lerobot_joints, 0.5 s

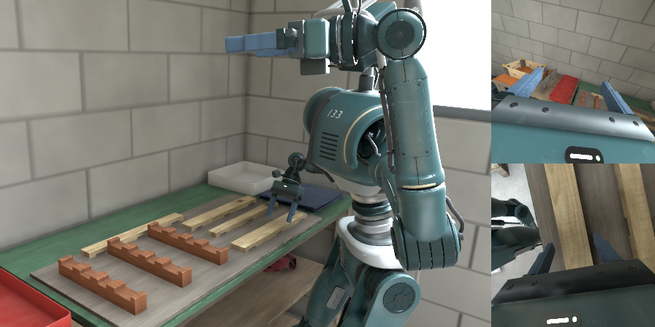R joints -52 13 42 132 -114 81 -70, 170 -344 58, 33 37 -87, 75 -66 0, 74. L joints 31 71 43 107 -79 83 -6, 372 440 637, 90 -43 -12, -44 -90 -5, 110. Torso joints 465. Base. Camera 434 1098 637, -9 -96 -26, -100 8 4
{"right_j1.pos": -52.0, "right_j2.pos": 12.5, "right_j3.pos": 41.5, "right_j4.pos": 132.4, "right_j5.pos": -113.8, "right_j6.pos": 81.1, "right_j7.pos": -69.5, "right_grip.pos": 67, "left_j1.pos": 30.7, "left_j2.pos": 70.7, "left_j3.pos": 42.9, "left_j4.pos": 106.6, "left_j5.pos": -78.8, "left_j6.pos": 82.8, "left_j7.pos": -6.0, "left_grip.pos": 100, "t1.pos": 464.9, "forward.pos": 0.0, "left.pos": 0.0, "turn_left.pos": 0.0}

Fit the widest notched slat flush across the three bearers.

{"right_j1.pos": -51.1, "right_j2.pos": 11.6, "right_j3.pos": 38.2, "right_j4.pos": 128.5, "right_j5.pos": -116.4, "right_j6.pos": 78.0, "right_j7.pos": -72.3, "right_grip.pos": 67, "left_j1.pos": 30.7, "left_j2.pos": 70.7, "left_j3.pos": 42.9, "left_j4.pos": 106.6, "left_j5.pos": -78.8, "left_j6.pos": 82.8, "left_j7.pos": -6.0, "left_grip.pos": 100, "t1.pos": 465.0, "forward.pos": 0.0, "left.pos": 0.1, "turn_left.pos": 0.0}
